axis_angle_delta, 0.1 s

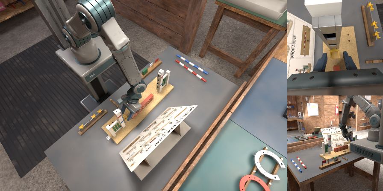R 497 -94 883, -1 -51 -86, -100 0 1, 44. Base. Camera 813 -242 1686, -36 34 -87, 73 69 -3

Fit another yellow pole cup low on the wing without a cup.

position: 0.0 0.6 0.7; rotation: 0.00 -0.96 0.28 0.1
base: 0.0 0.0 0.0
